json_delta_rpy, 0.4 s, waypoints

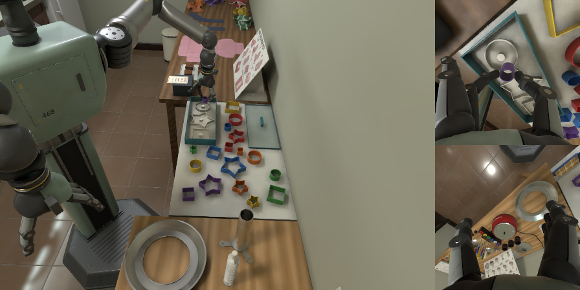R 438 -205 356, 0 0 -100, 0 100 0, 126, tips 0 -75 145, 23 74 147, 0 74 147, -23 74 147. L 123 660 93, -6 0 -100, 100 -1 -6, 24, tips 0 21 145, 23 -92 138, 0 -21 147, -23 -92 138. Base. Camera 860 -241 896, -41 58 -70, 79 62 5

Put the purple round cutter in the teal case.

{"right": {"position": {"x": 1.0, "y": 0.1, "z": -0.3}}, "left": {"position": {"x": -16.4, "y": 8.6, "z": -13.0}, "rotation": {"roll": 0.4, "pitch": 0.1, "yaw": 7.9}, "grip": 0.08, "thumb": {"thumb_x": 0.0, "thumb_y": -3.7, "thumb_z": -0.9}, "index": {"index_x": 0.0, "index_y": -4.4, "index_z": -4.2}, "middle": {"middle_x": 0.0, "middle_y": 5.6, "middle_z": -1.3}, "ring": {"ring_x": 0.0, "ring_y": -4.4, "ring_z": -4.2}}}
